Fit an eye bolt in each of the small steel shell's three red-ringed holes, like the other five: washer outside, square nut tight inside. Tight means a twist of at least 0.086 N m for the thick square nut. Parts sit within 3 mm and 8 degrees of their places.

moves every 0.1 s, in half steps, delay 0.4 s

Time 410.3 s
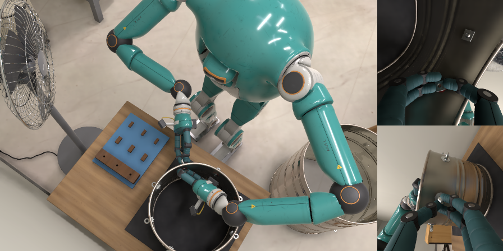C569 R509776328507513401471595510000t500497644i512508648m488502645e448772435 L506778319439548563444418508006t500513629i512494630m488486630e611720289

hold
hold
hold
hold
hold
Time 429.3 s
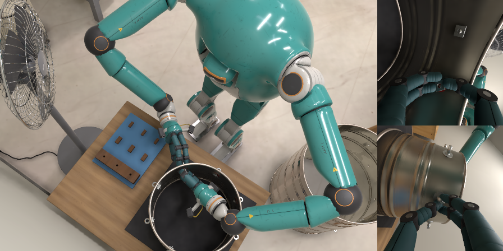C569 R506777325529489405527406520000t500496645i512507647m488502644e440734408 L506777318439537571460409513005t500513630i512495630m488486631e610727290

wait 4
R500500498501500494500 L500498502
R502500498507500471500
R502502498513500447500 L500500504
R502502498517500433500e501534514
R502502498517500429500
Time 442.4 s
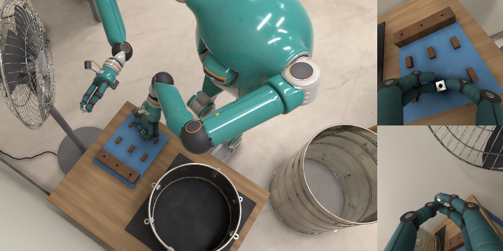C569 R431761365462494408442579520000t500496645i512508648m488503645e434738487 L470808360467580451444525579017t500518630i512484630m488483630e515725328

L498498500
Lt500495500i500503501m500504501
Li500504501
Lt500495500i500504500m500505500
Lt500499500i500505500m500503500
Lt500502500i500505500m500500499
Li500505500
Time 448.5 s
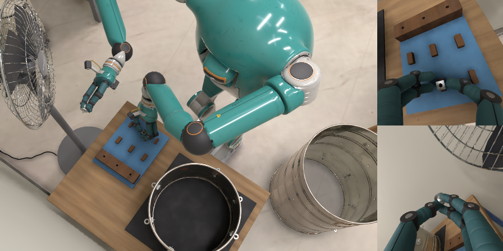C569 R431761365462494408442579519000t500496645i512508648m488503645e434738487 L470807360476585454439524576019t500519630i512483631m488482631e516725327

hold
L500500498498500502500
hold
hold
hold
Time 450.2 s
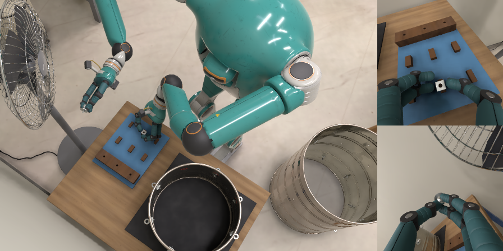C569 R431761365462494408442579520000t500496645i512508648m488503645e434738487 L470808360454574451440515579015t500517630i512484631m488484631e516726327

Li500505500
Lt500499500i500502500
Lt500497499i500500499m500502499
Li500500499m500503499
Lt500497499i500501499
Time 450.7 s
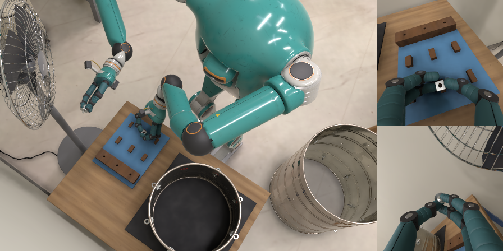C569 R431761365462494408442579520000t500496645i512508648m488503645e434738487 L470808360454574451440515578010t500516630i512491631m488486631e516726327

Lm500504499
hold
hold
Lt500497499
hold
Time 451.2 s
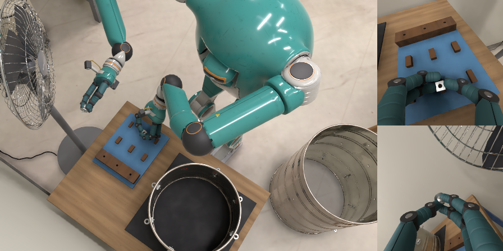C569 R431761365462494408442579520000t500496645i512508648m488503645e434738487 L470808360454574451440515578007t500515629i512493630m488487631e516726327

hold
Lt500496498i500502499m500506497
hold
L500496500t500495498i500503499m500507497
L500492500
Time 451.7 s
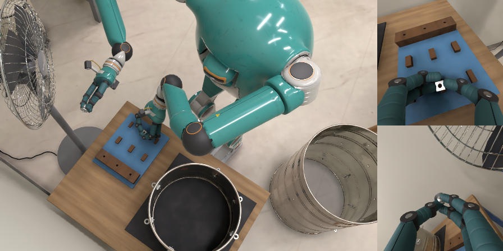C569 R431761365462494408442579520000t500496645i512508648m488503645e434738487 L470808360454574451440515578006t500514629i512494630m488487631e516726327

L500488500
L500486500m500508496
L500488500
L500492500
L500494500
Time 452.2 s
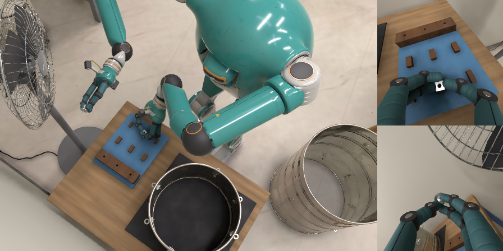C569 R431761365462494408442579520000t500496645i512508648m488503645e434738487 L470807360454574451440515578004t500513629i512497629m488486632e516725327

hold
hold
hold
hold
hold
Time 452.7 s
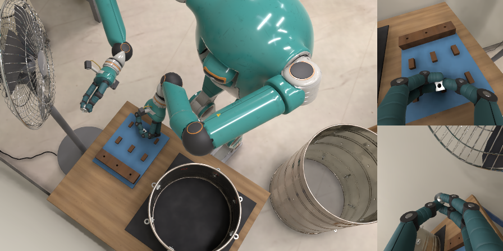C569 R431761365462494408442579520000t500496645i512508648m488503645e434738487 L470804360454574451440515578003t500512629i512497629m488486632e516723327

hold
L502482498
L505460494502500500500
L507438487506498499500
L514424475512496499500
L526414460526494501500
R502500498 L537414447540492502500
R513500487 L542414440548490503500e625440394
R528502477 L542418438550488501500t500497499m500509495
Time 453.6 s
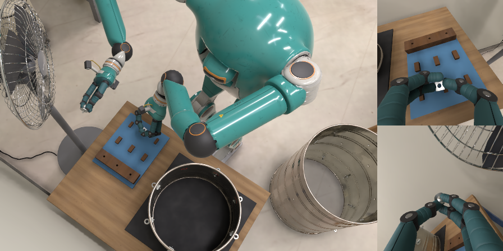C569 R431761365462494408442579519000t500496645i512508648m488503645e434738487 L471797359455575452440513579003t500512629i512497629m488486632e518718323

R547506466500498498500 L542422436550488501500
R562510460500494496500 L545426432552488501500
R579520457503490494500 L549440428554490503500
R588526458503488492500e507550446 L549452426554490503500
R594530459501486490500e511552445 L550462424554490503500
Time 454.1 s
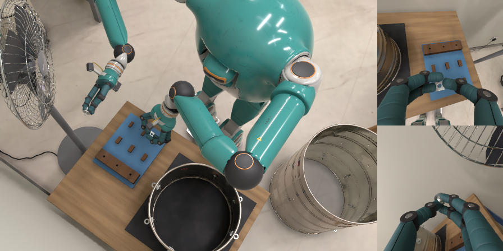C569 R435761362462495408442579519000t500496645i512508648m488503645e434743482 L481772344457588481433482572003t500513629i512497629m488487632e553701294

R594530459501484490500e515554445 L550466424556492505500
R594534459503484490500e520556444 L552474425556494507500
R592530461501484492500e524552444 L552476425553496511500
R596528465501482490500e527546446 L550484424550498519500
R597524469501482488500e529542453 L545496432546502525500
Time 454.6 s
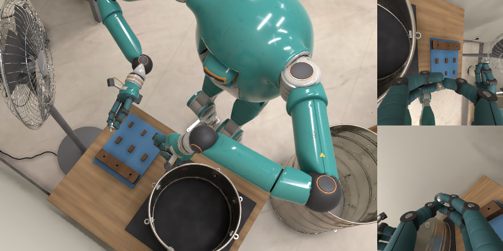C569 R455767351470498405445582515000t500496645i512508648m488503645e435754471 L493758328455588517428453551003t500513629i512497629m488487632e587699288

R601518478501478486500e528538459 L533526449539506530500
R602516486499476486500e527532467 L519558472531510533500
R597512491499478486500 L500584500519510528500
R589506493499478488500 L488592523506510521500
R562502480505484492500 L482586536501508514500
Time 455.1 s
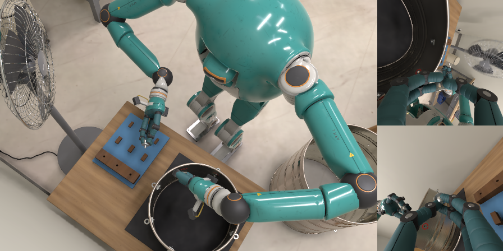C569 R482774341485501401451587508000t500496645i512508648m488503645e442768456 L506753308444564553435427519003t500513629i512497629m488487631e611704291

R533496467508492497500 L484566537499506510500
R514494463510496499500i500490495 L489544531
R507496471510498501500 L493526525
R504496476508500503500i500490496 L496510518500500500500
R504498480508500503500 L499504508
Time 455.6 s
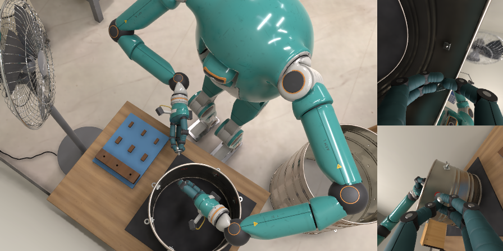C569 R506777337504502400461592500000t500496645i512508648m488503645e448775447 L505772309437540567454412511003t500513629i512497629m488487631e609721289

R503498486
R501500492
hold
R500498500
hold
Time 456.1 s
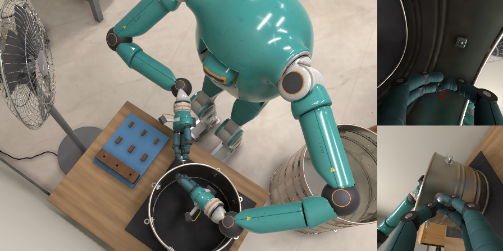C569 R509776329506511401459591508000t500496645i512508648m488503645e447771435 L504779315437539568457411511004t500513629i512497629m488487631e607725289

hold
hold
R500502500
R500504498
R500504496
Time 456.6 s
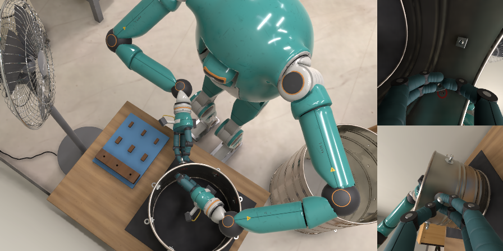C569 R509776329506511401459591508000t500496645i512508648m488503645e447771435 L504779315437539568456411511004t500513629i512497629m488487631e607725289

R503502494
R503500494
R501500494500502500500
R501500494
hold
R500498498
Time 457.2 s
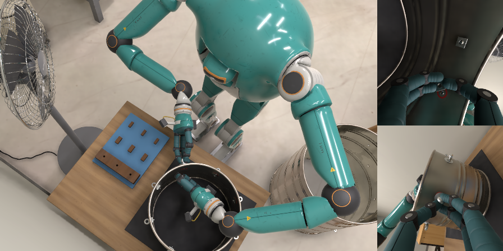C569 R509777328506511401459591508000t500496645i512508648m488503645e448772434 L504779315437539568456411511004t500513629i512497629m488487631e607725289

hold
hold
hold
hold
R500500496i500491496
R501500494
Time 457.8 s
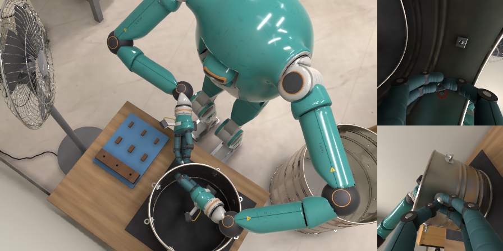C569 R509776327505511401460591508000t500496645i512508648m488503645e449772433 L504779315437539568456411511004t500513629i512497629m488487631e607725289

R503498494
R502498496499498506500
R498502496490496541500e487480485
R498506498482492579500
R496506498481490597500 L504498502
R496504498480490601500t500506497i500489495m500498499 L508494503
R494504497482492601500t500507497i500488495m500497499e477450468 L512492503t500497499m500509494
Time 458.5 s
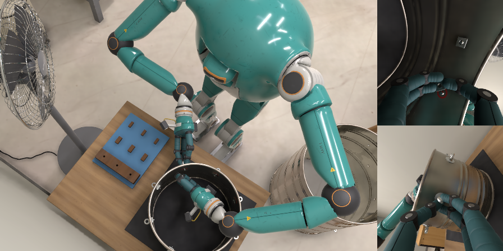C569 R509776326505511401458590508000t500496645i512508648m488503645e449772432 L504779315437539568456411511004t500513629i512497629m488487631e607725289

R494502497482494601500t500508496i500487494m500496498 L512494503e508486501
R494502497480496601500t500510495i500486493 L508496505
R494500497478500598500t500511495i500485493m500495497 L501496508
R494500497478502598500m500494497e497460468
R494498497476502598500 L500500504
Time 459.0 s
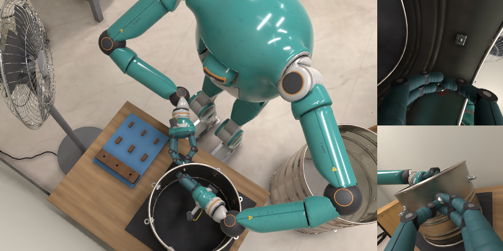C569 R508778325509500400404528491000t500496645i512508648m488503645e443761425 L505778315437539568456411511004t500513630i512497629m488487631e609724289

R494496497476500598500e497456470
R496496498476500598500t500511494
R496494496476500598500e499452470
R496494498476502598500
R496492498476502600500e501446472
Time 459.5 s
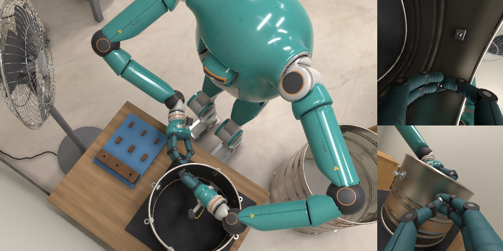C569 R507778325515491402422438494000t500496645i512508648m488502645e441750417 L506777317437539568457411511004t500513630i512497629m488487631e609723289

R498492498479500592500e503448472
R500494498486500557500e504466482
R502498498494500520500
hold
hold
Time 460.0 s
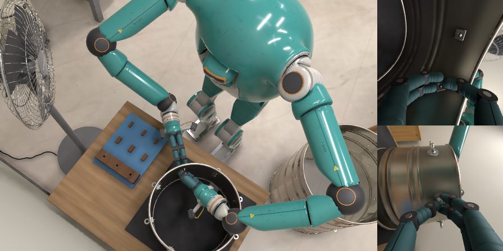C569 R506777325525488404502401513000t500496645i512507647m488501644e440737410 L506777317437539568456411511004t500513630i512497629m488487631e609723289

hold
hold
hold
L502500500
R502498498 L502502500
